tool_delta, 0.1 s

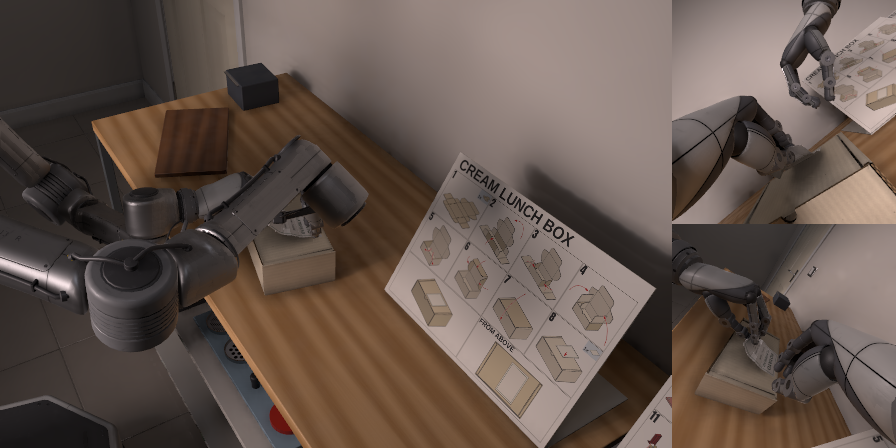R -36 762 1001, -4 97 26, -14 -26 95, 9, tips 16 38 134, 25 63 136, 7 63 135, -11 64 132. L -118 793 1074, 68 67 32, -64 74 -19, 0, tips 17 -44 134, 25 -54 136, 7 -57 135, -11 -51 130. Base. Camera 920, 0 60 80, 100 0 0

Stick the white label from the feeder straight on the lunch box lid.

R500500500500500500501t500500500i500500500m500500500r500500500 L504507500509499498500t497488495i498508496m500503499r500500500 B500500500
